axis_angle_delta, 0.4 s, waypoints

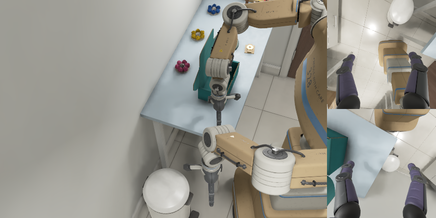R 376 -164 129, 0 0 -100, 0 100 0, 126, tips 0 -74 146, 0 74 147. L 437 179 228, 0 0 -100, 0 -100 0, 126, tips 0 75 146, 0 -74 147. Base. Camera 502 660 1394, 7 -57 -82, -100 0 -8

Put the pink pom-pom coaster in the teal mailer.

right position: 0.0 0.0 0.0; rotation: -0.39 -0.91 0.12 0.1
left position: 0.0 0.0 0.0
base: -0.3 -7.7 9.8
